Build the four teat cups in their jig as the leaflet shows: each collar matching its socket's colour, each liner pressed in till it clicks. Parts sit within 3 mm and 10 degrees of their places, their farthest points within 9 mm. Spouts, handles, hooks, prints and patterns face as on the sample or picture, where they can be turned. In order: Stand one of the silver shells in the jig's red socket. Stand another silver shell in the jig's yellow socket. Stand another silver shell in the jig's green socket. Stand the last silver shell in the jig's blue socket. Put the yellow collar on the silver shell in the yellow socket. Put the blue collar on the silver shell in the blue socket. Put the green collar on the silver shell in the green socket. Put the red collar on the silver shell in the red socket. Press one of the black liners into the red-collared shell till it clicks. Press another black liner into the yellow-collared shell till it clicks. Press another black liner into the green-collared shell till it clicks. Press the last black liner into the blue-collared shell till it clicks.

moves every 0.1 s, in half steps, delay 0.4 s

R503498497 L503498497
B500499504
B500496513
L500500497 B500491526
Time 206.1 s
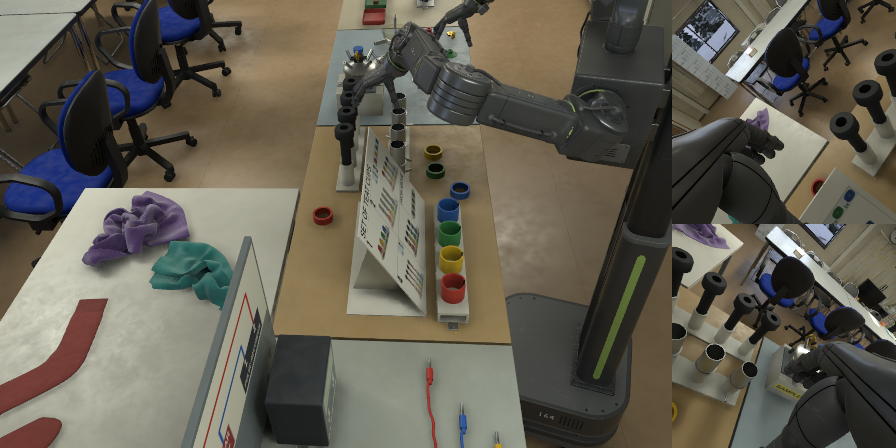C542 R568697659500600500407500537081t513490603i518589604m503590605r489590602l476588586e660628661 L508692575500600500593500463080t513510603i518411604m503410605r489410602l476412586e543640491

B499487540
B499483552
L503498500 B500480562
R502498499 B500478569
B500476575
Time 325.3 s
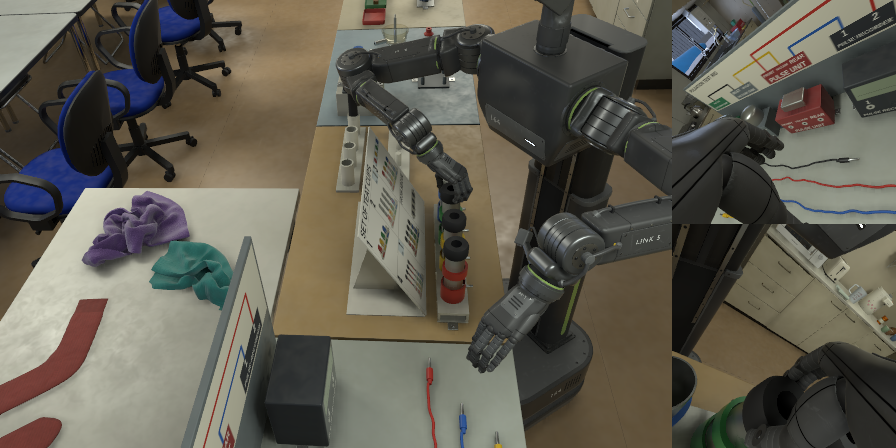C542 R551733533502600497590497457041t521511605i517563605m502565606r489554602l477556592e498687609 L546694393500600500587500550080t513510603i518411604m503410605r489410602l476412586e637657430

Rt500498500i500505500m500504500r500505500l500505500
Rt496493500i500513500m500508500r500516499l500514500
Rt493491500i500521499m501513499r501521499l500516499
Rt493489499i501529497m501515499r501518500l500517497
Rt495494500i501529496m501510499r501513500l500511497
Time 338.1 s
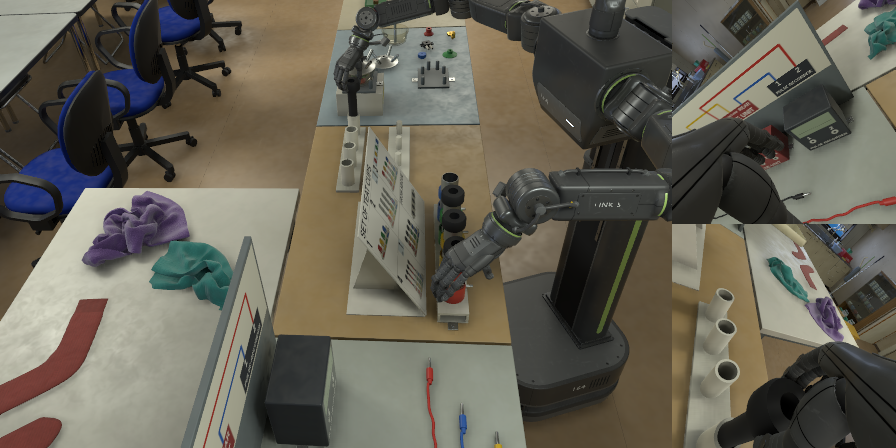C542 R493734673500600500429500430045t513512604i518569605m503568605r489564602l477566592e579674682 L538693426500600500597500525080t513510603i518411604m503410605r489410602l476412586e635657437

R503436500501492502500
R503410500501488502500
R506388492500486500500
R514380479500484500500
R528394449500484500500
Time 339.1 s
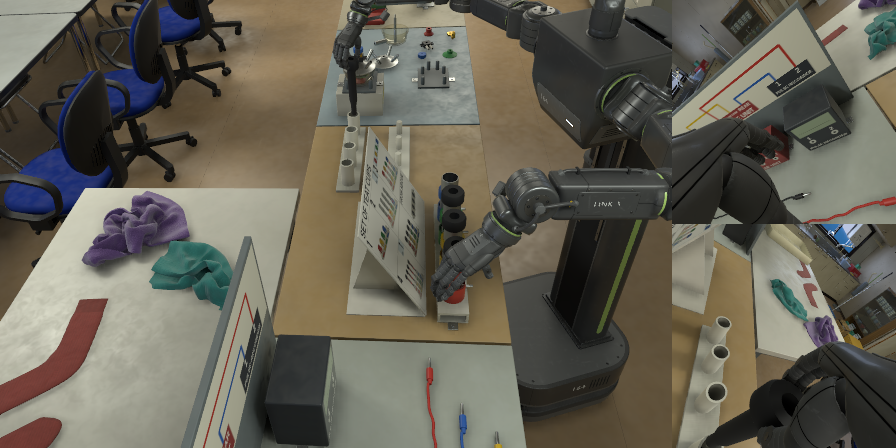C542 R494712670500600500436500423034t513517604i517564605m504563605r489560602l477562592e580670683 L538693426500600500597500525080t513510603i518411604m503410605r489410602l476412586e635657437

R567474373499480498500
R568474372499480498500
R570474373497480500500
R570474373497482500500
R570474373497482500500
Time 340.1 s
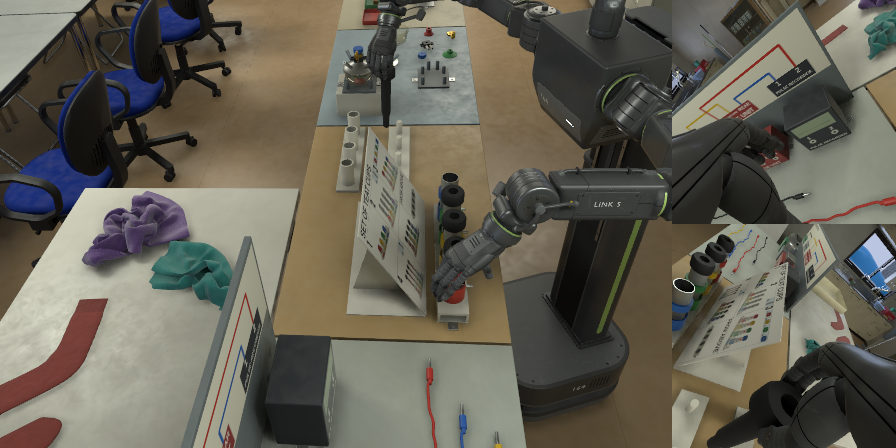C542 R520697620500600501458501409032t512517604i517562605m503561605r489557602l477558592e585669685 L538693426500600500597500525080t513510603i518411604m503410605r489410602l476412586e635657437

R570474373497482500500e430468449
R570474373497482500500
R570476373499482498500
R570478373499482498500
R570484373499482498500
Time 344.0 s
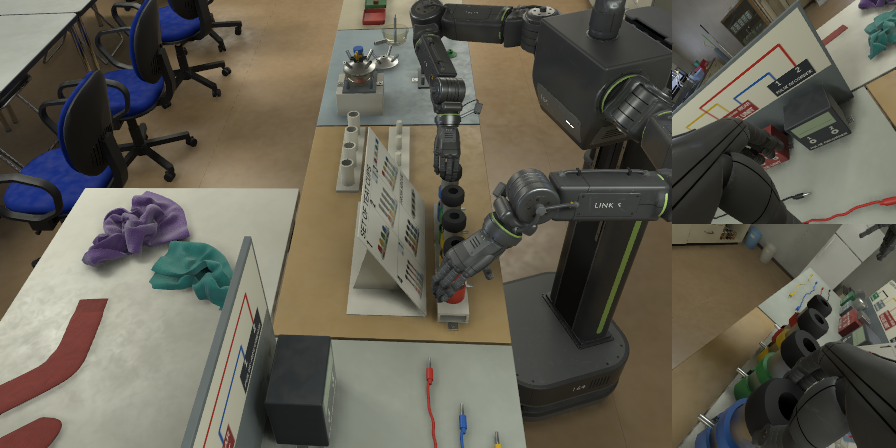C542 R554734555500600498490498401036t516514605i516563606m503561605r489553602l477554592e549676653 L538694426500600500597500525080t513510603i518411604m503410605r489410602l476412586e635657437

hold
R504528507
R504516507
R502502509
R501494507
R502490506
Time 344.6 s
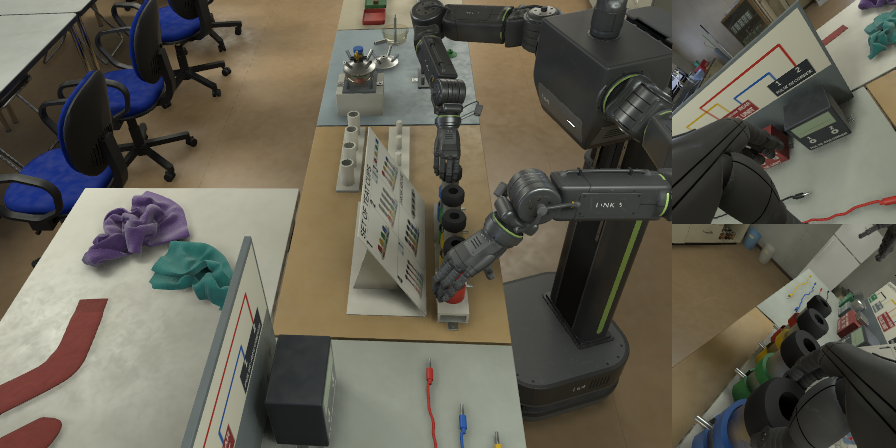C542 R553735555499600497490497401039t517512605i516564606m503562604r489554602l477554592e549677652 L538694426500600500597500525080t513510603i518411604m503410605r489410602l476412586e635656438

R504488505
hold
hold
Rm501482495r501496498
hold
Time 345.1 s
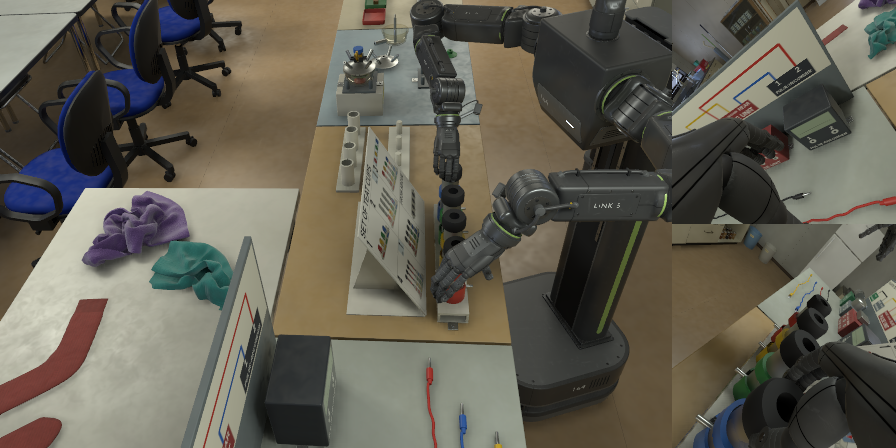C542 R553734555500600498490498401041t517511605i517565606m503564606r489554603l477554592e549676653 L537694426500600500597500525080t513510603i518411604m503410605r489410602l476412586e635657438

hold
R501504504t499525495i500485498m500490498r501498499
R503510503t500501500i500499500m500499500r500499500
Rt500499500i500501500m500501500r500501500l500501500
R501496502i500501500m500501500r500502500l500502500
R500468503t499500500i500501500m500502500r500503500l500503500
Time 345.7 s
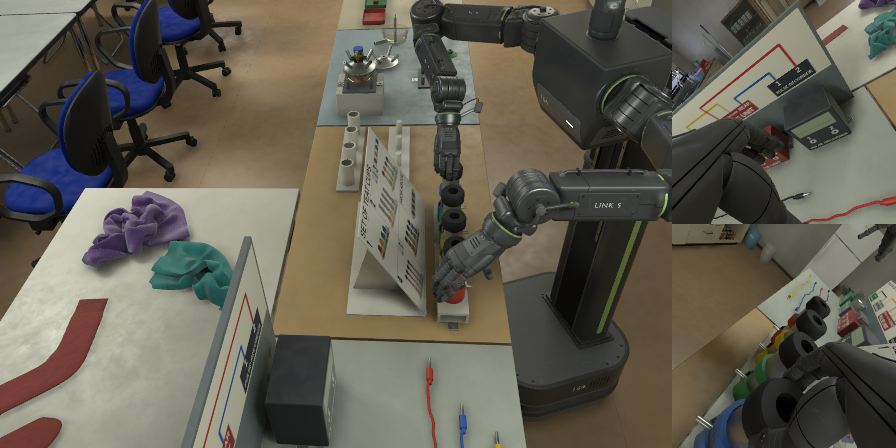C542 R554733555500600498490498401043t517510605i517566606m503565606r489554602l477554592e549676653 L538694426500600500597500525080t513510603i518411604m503410605r489410602l476412586e635657437

R499440506t500499500i500502500m500502500r500503500l500504500
R492420519t498495499i500507499m500507499r500512500l500512500
R484416534t497492499i500513499m500511499r501518500l499519499
R470426555t496490499i500512500m501514499r501518500l500521497
R463440569t497492500i500510500m501512499r501517499l500516496
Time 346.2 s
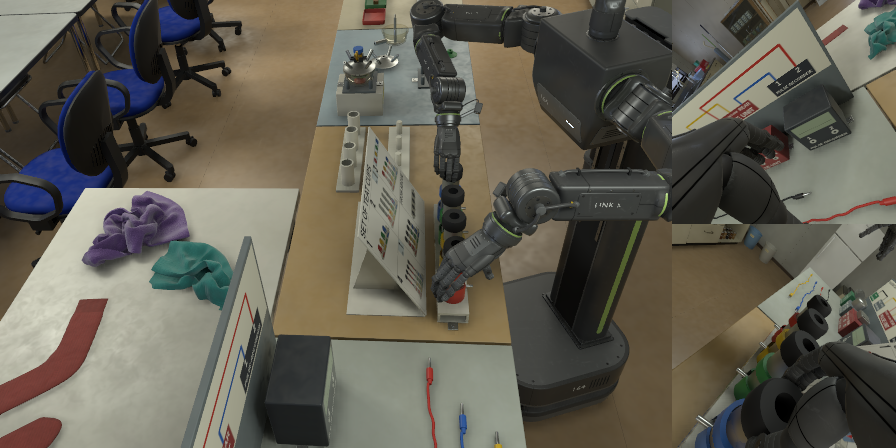C542 R554733556500600498490498401050t518506605i517569606m503567607r489557603l477556592e549676653 L538694426500600500597500525080t513510603i518411604m503410605r489410602l476412586e635657437

R462456570i501505500m500506500
R468468559t499499501i501501500e541486550
R479480538i500498500
R491490518500500500500t500501500i500497500m500499500
hold
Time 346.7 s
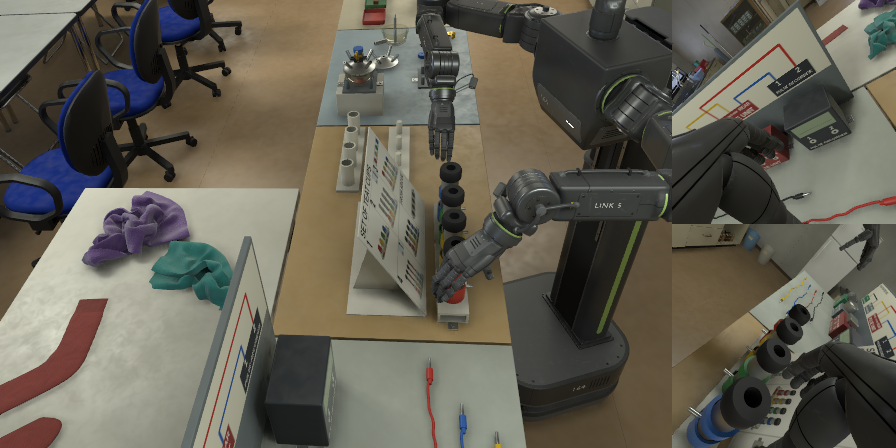C542 R549717564500600498490498401077t513495604i517585605m503584605r489581602l476582589e557668664 L538694426500600500597500525080t513510603i518411604m503410605r489410602l476412586e635657438

hold
R501500502
hold
hold
hold
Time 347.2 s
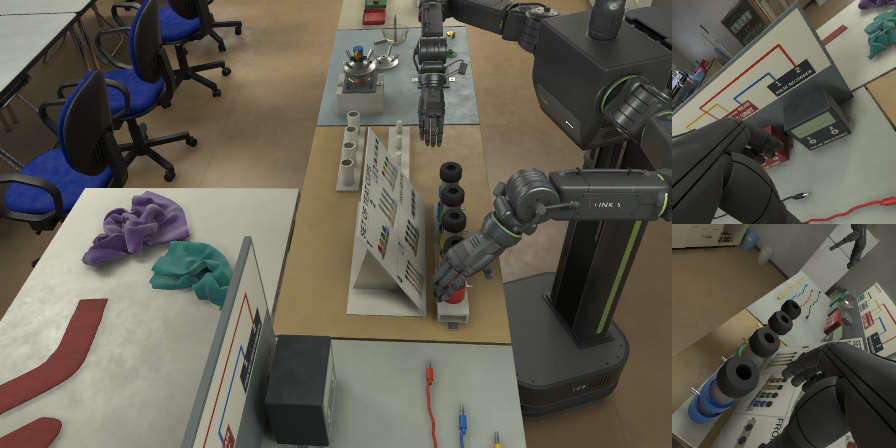C542 R545714570500600498490498401076t513495605i518583605m503584606r490584602l476584588e560667667 L538693426500600500597500525080t513510603i518411604m503410605r489410602l476412586e635657438

hold
hold
hold
hold
hold
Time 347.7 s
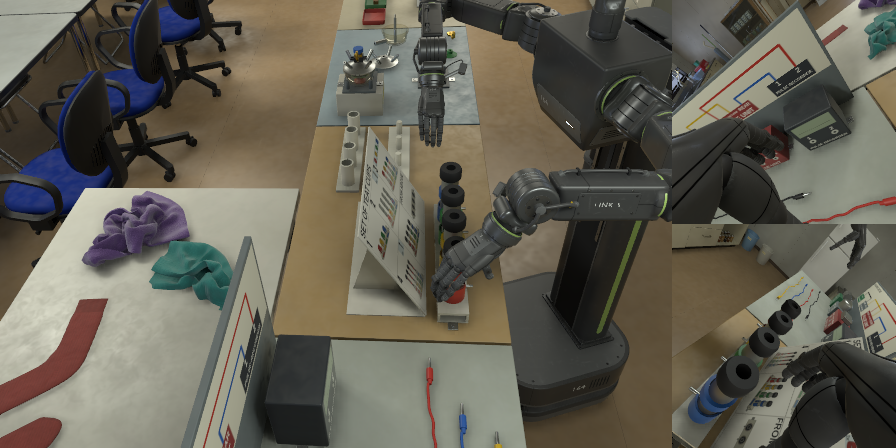C542 R545714570500600498490498401076t513495604i518583605m503584606r490584602l476584588e560667667 L538693426500600500597500525080t513510603i518411604m503410605r489410602l476412586e635657438

hold
hold
hold
hold
hold
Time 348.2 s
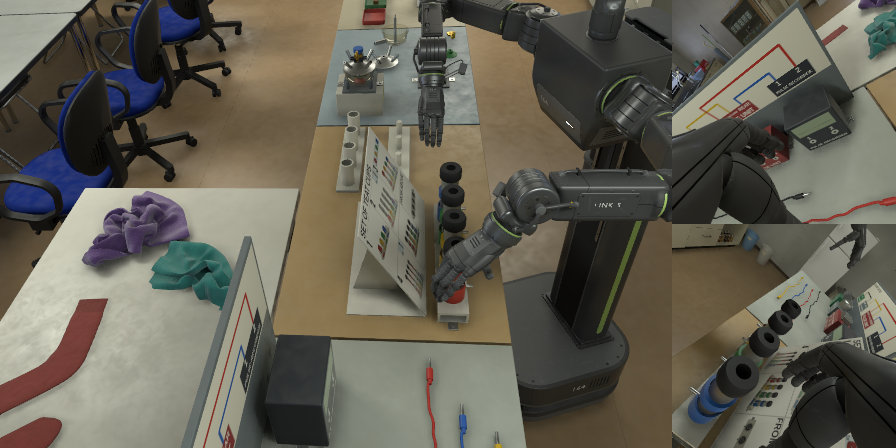C542 R545714570500600498490498401076t513495604i518583605m503584606r490584602l476584588e560667667 L538694426500600500597500525080t513510603i518411604m503410605r489410602l476412586e635657438

done
